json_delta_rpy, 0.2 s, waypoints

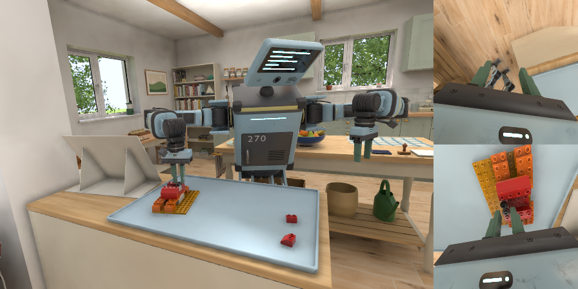R 457 -393 96, 0 0 -100, -12 -99 0, 20. L 409 320 152, 1 1 -100, 57 -82 0, 60. Base. Camera 1280 -174 407, -98 -8 -21, -7 100 -5

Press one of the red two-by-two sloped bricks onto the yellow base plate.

{"right": {"position": {"x": 0.0, "y": 0.0, "z": 4.0}, "rotation": {"roll": 0.0, "pitch": -0.1, "yaw": 0.0}, "grip": 0.12}, "left": {"position": {"x": 0.1, "y": -0.1, "z": 0.0}}, "base": {"forward": -0.1, "left": -0.1, "turn_left": 0.0}}
